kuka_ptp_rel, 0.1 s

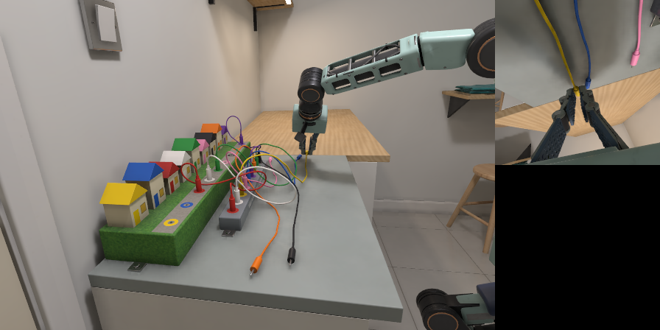R joints -7 29 -28 79 -28 62 -94, 572 -292 45, 5 -65 -76, 100 0 6, 10. Torso joints 44. Base. Camera 559 659 303, 21 -93 -31, -98 -21 -5

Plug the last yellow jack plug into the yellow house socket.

PTP_REL {A1 1.12, A2 -1.48, A3 1.52, A4 -2.52, A5 4.13, A6 2.11, A7 -0.64}
GRIP(0.0)
